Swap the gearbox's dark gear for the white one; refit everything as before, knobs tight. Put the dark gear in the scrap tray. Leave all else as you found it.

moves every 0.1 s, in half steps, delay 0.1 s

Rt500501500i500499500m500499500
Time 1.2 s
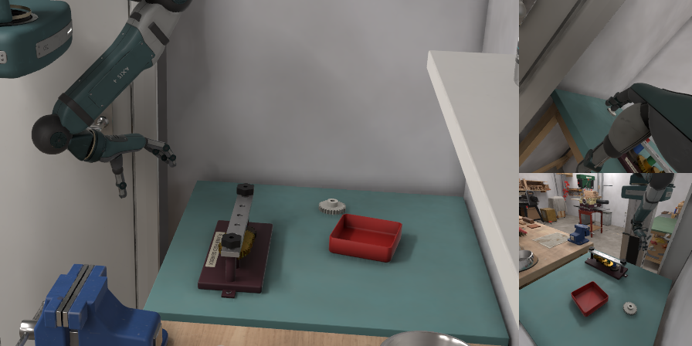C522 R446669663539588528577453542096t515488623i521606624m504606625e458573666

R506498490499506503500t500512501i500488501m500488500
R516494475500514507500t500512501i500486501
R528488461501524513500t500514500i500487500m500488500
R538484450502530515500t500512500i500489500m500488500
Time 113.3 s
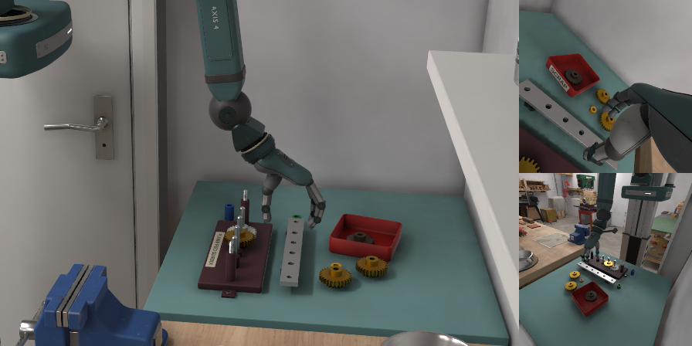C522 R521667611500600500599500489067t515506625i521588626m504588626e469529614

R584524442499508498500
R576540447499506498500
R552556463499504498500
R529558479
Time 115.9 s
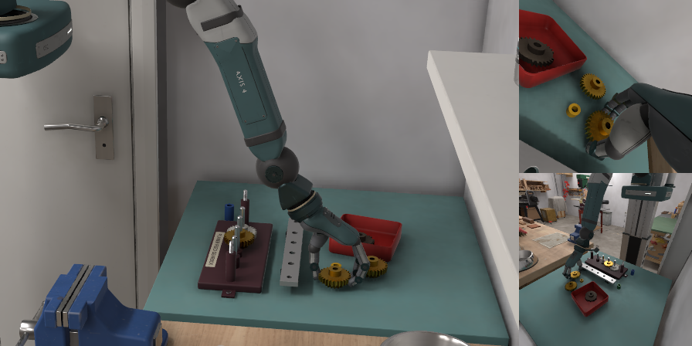C522 R540689598500600500598500482048t515514624i521577626m504577625e471558607

hold
hold
R500496500
R500484500
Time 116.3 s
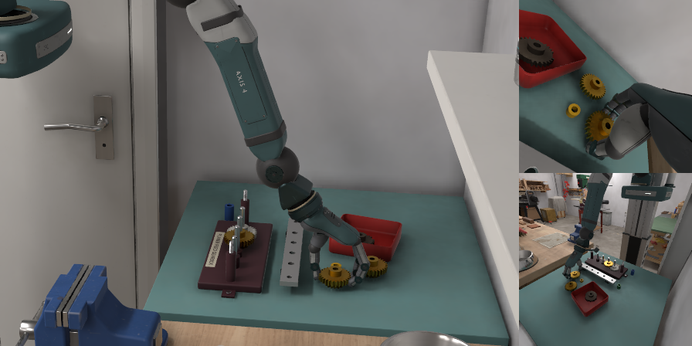C522 R540689598500600500598500482047t515514625i521576625m504576625e471558607

R498466501
R494440501
R482418506
R461416516500498500500
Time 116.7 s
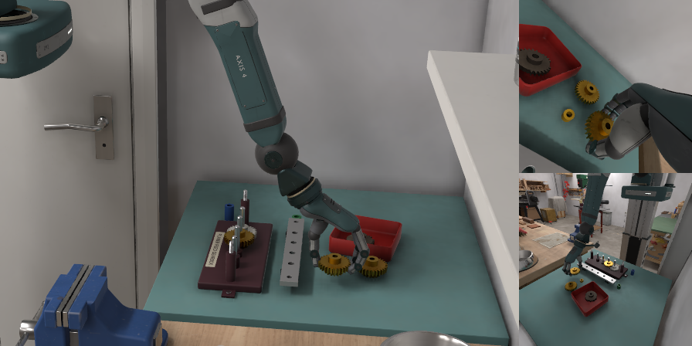C522 R539680598500600500598500482047t515514625i521576625m503576625e471551607

R438426524
R419450533501496502500
R408470537501496502500
R403486540500494500500
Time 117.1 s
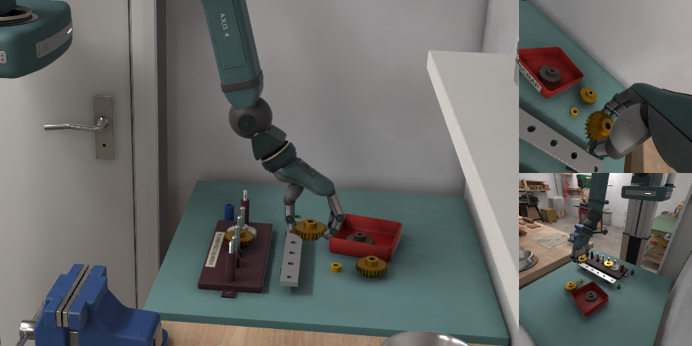C522 R525667604500600500599500484047t515514625i521576625m503576625e469532609

R403494540500494500500
R403500540501494502500
R405500539501494502500t500517497
R420500534501494502500
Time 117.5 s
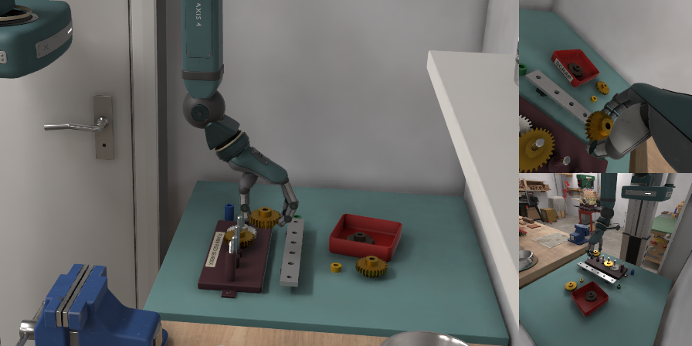C522 R505666612501600500599499488047t515514625i521576625m503576625e467526612

R439500526
R467500514501498502500
hold
hold
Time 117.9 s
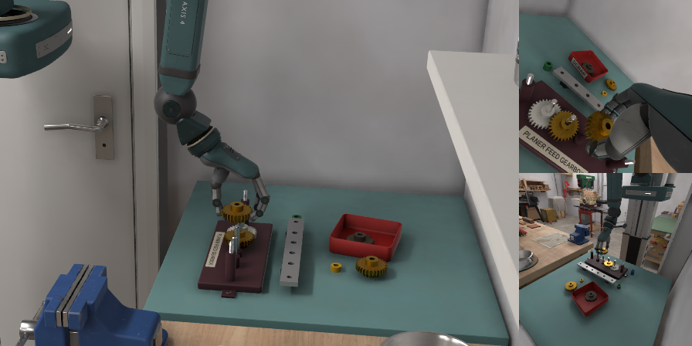C522 R494666616500600500600500491047t515514624i521576625m503576625e467525615

hold
R500506500
R503514501
R503516501
